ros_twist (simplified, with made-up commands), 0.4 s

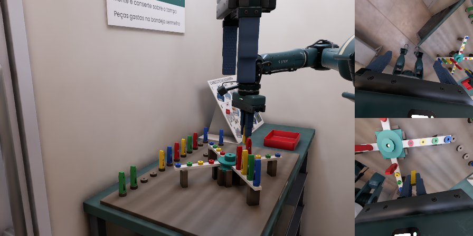R 290 -418 141, 1 -1 -100, 38 -93 2, 11. L 415 34 362, 0 0 -100, 0 -100 0, 110. Base. Camera 492 433 387, 2 -97 -23, -100 -1 -1

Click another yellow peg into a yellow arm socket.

right_twist: {linear: {x: -0.061, y: 0.112, z: -0.003}, angular: {x: 0.00, y: 0.01, z: -0.28}}
right_gripper: {position: 0.000}
left_twist: {linear: {x: 0.000, y: 0.000, z: 0.000}, angular: {x: 0.00, y: 0.00, z: 0.00}}
left_gripper: {position: 0.110}
cmd_vel: {linear: {x: 0.000, y: 0.000}, angular: {z: 0.000}}
